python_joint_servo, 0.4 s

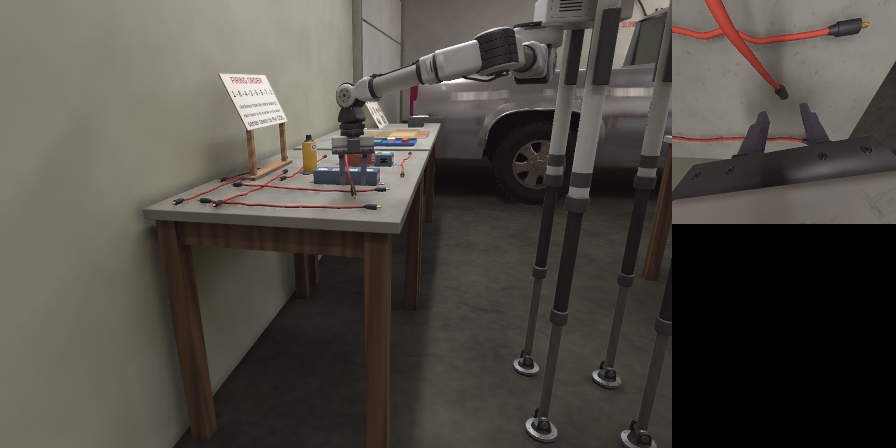R joints -74 94 104 91 -89 -79 53, 712 293 853, -3 11 -99, -95 -32 -1, 44. Torso joints 664. Base. Camera 450 1411 1102, 26 -92 -31, -96 -26 -3
arm.servo_j([-1.287, 1.647, 1.822, 1.597, -1.547, -1.378, 0.932])
arm.gripper.move(0.044)
torso.move(0.664)
base.move(0.000, 0.000, 0.000)

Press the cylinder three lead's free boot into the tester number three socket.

arm.servo_j([-1.277, 1.630, 1.828, 1.596, -1.542, -1.374, 0.921])
arm.gripper.move(0.028)
